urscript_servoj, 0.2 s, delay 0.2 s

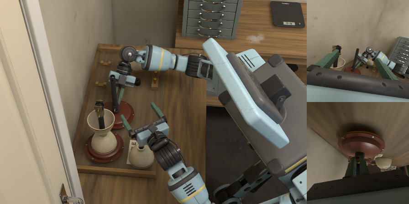R joints 27 55 29 86 -87 86 96, 463 -550 88, 49 52 -70, -85 45 -27, 12. L joints 84 -9 -52 91 -112 35 -20, 469 -272 323, 9 -100 3, -100 -9 -1, 110. Torso joints 336. Base. Camera 822 651 1523, -27 -60 -76, -92 40 1
servoj([0.4737, 0.9580, 0.4994, 1.5001, -1.5137, 1.4950, 1.6684]) # right
rq_move(228) # right
servoj([1.4594, -0.1492, -0.9128, 1.5935, -1.9620, 0.6107, -0.3521]) # left
rq_move(0) # left
set_torso([0.336])
set_base([0.000, 0.000, 0.0000])

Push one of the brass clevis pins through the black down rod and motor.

servoj([0.4765, 0.9609, 0.4928, 1.4981, -1.5152, 1.4960, 1.6739]) # right
rq_move(182) # right
set_base([0.000, 0.000, 0.0004])
